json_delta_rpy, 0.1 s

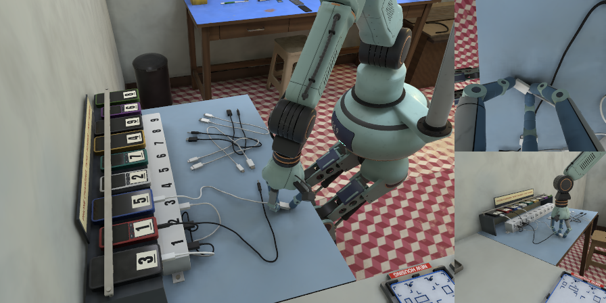R 406 332 17, 2 -1 -100, 96 -28 2, 20, tips 0 -36 146, 8 3 147, -8 3 147. Base. Camera 659 833 672, -18 -73 -66, -97 24 0

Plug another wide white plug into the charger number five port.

{"arm": {"position": {"x": 0.5, "y": -0.1, "z": 3.0}, "rotation": {"roll": 0.6, "pitch": 2.4, "yaw": 0.0}, "grip": 0.05, "thumb": {"thumb_x": 0.0, "thumb_y": 7.1, "thumb_z": -2.0}, "index": {"index_x": -9.0, "index_y": -4.9, "index_z": -5.0}, "middle": {"middle_x": 8.0, "middle_y": -4.9, "middle_z": -5.0}}}
